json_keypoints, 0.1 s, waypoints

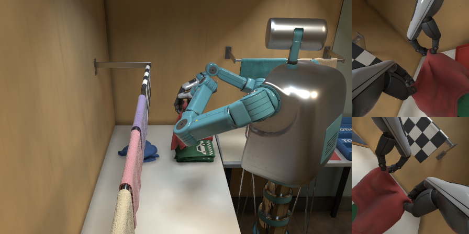R 583 -34 302, 15 14 -98, 58 79 20, 3, tips 18 41 123, 21 60 125, 4 58 124. L 516 71 302, 17 9 -98, -98 -10 -18, 0, tips 14 -41 123, 20 -55 125, 4 -56 124. Base. Camera -407 1159 986, 59 -67 -45, -75 -66 0
{"right": {"points": [565.7, -50.7, 419.4, 576.5, -43.4, 299.5, 589.8, -25.1, 304.1], "thumb": [17.5, 40.8, 122.5], "index": [20.6, 59.9, 124.6], "middle": [4.4, 58.0, 123.8]}, "left": {"points": [495.5, 60.5, 420.2, 506.3, 70.4, 300.6, 525.9, 72.4, 304.2], "thumb": [14.5, -41.2, 122.6], "index": [19.9, -55.4, 124.9], "middle": [4.4, -55.7, 124.4]}, "base": [0.0, 0.0, 0.000]}

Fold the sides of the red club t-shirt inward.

{"right": {"points": [598.3, -38.8, 419.2, 611.8, -29.2, 299.9, 622.7, -13.0, 304.1], "thumb": [16.7, 53.2, 117.2], "index": [20.2, 49.0, 120.6], "middle": [4.6, 54.5, 122.3]}, "left": {"points": [519.3, 61.8, 419.5, 531.3, 75.8, 300.5, 550.6, 79.2, 304.5], "thumb": [17.3, -55.8, 116.7], "index": [19.7, -43.5, 120.0], "middle": [4.0, -51.3, 122.1]}, "base": [0.0, 0.0, 0.001]}
